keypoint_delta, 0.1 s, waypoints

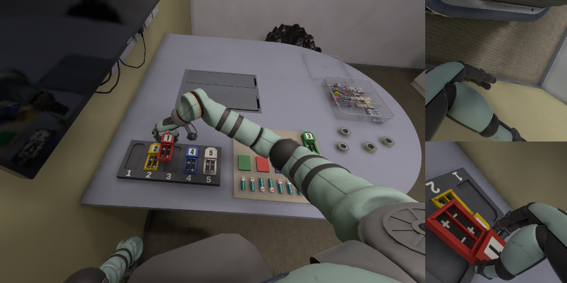R -140 500 357, -6 100 2, -100 -6 5, 40, tips 13 13 105, 18 65 105, 4 66 105. L -301 858 -137, -35 5 -94, -21 -98 2, 81, tips 13 10 103, 18 -89 104, 3 -90 105. Base. Head -17 46. Camera 1326, 4 81 58, 100 -5 0

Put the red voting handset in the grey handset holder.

R428499494499497495527504491t502529492i499480495m500489497 L501500500500499499499499499 B500500500 E501500
